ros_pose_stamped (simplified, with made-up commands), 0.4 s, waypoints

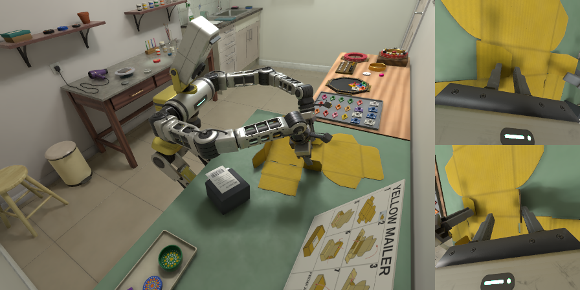R 636 -82 71, 27 39 -88, 22 -91 -34, 59. L 623 85 29, 37 -40 -84, -5 -91 41, 26. Base. Camera 680 -802 672, -42 66 -62, 88 47 -10
right_pose: {position: {x: 0.6359, y: -0.0821, z: 0.0706}, orientation: {x: -0.966, y: -0.081, z: -0.156, w: 0.191}}
right_gripper: {position: 0.0592}
left_pose: {position: {x: 0.6234, y: 0.0850, z: 0.0288}, orientation: {x: 0.959, y: 0.014, z: 0.188, w: 0.213}}
left_gripper: {position: 0.0259}
base: {forward: 0.0000, left: 0.0000, turn_left: 0.000}

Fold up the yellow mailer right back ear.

right_pose: {position: {x: 0.6357, y: -0.0465, z: 0.0611}, orientation: {x: -0.958, y: -0.088, z: -0.156, w: 0.222}}
right_gripper: {position: 0.0263}
left_pose: {position: {x: 0.6236, y: 0.0839, z: 0.0149}, orientation: {x: 0.960, y: 0.014, z: 0.180, w: 0.213}}
left_gripper: {position: 0.0263}
base: {forward: 0.0001, left: 0.0000, turn_left: 0.000}
